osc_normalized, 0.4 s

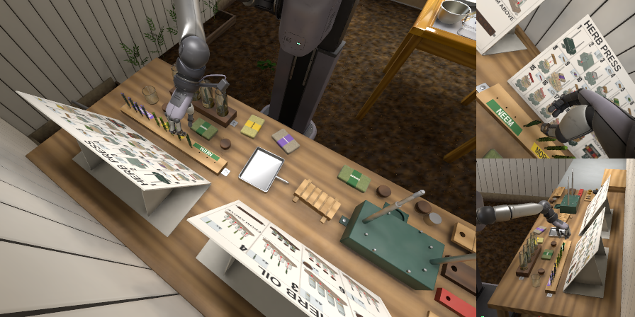R 627 -67 126, 0 0 -100, 100 0 0, 20, tips 13 23 105, 20 55 105, 6 56 105, -8 34 55. Base. Camera 863 277 652, -40 -28 -87, -58 82 0

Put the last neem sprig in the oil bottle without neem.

[0.001, -0.004, -0.149, 0.000, 0.000, 0.000, 0.50, 0.000, 0.000, 0.000, 0.000, 0.000, 0.000, 0.000, 0.000, 0.000, 0.000, 0.000, 0.000, 0.000, 0.000, 0.000]
